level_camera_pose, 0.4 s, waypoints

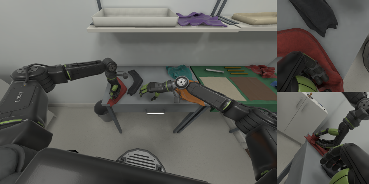R 54 474 354, -37 93 7, -91 -37 16, 62, tips 15 8 124, 21 85 126, 4 85 125, -13 86 121, -28 88 109. L -171 506 376, -31 72 -62, -32 -69 -65, 15, tips 15 -33 124, 21 -62 125, 4 -64 124, -13 -61 122, -28 -63 110. Base. Head 10 50. Camera 1306, 0 77 64, 100 0 0
R514619339463593507409463516062t500500500i500500500m500500500r500500500l500500500 L457626344469572438468431435015t500500500i500500500m500500500r500500500l500500500 B500500500 E500500

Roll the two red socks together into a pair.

R513619338464593507409463516062 L458627345477586455461450423000t501486496i500506498m500503499r500503500l500503500
